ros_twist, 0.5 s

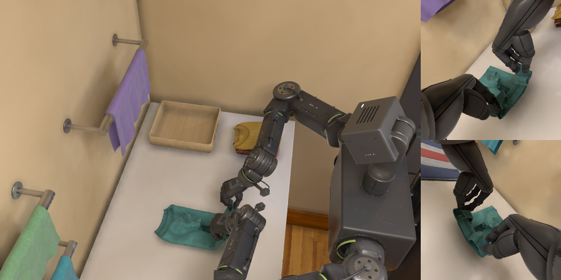R 408 -88 905, -6 7 -100, 95 32 -4, 1, tips 13 31 105, 18 44 106, 1 44 106, -11 38 102, -23 40 91. L 416 6 905, -7 -7 -100, -93 36 4, 0, tips 14 -31 104, 18 -43 106, 7 -43 105, -11 -38 102, -23 -40 92. Base. Camera 322 707 2121, 13 -65 -75, -98 -19 0

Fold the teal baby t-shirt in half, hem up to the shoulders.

right_twist: {linear: {x: 0.112, y: -0.004, z: 0.030}, angular: {x: -0.04, y: 0.12, z: 0.00}}
right_gripper: {position: 0.000}
right_thumb: {thumb_x: 0.000, thumb_y: 0.000, thumb_z: 0.000}
right_index: {index_x: 0.000, index_y: 0.000, index_z: 0.000}
right_middle: {middle_x: 0.000, middle_y: 0.000, middle_z: 0.000}
right_ring: {ring_x: 0.000, ring_y: 0.000, ring_z: 0.000}
right_little: {little_x: 0.000, little_y: 0.000, little_z: 0.000}
left_twist: {linear: {x: 0.112, y: -0.004, z: 0.029}, angular: {x: 0.05, y: 0.11, z: 0.00}}
left_gripper: {position: 0.000}
left_thumb: {thumb_x: 0.000, thumb_y: 0.000, thumb_z: 0.000}
left_index: {index_x: 0.000, index_y: 0.000, index_z: 0.000}
left_middle: {middle_x: 0.000, middle_y: 0.000, middle_z: 0.000}
left_ring: {ring_x: 0.000, ring_y: 0.000, ring_z: 0.000}
left_little: {little_x: 0.000, little_y: 0.000, little_z: 0.000}
cmd_vel: {linear: {x: 0.000, y: 0.000}, angular: {z: 0.000}}
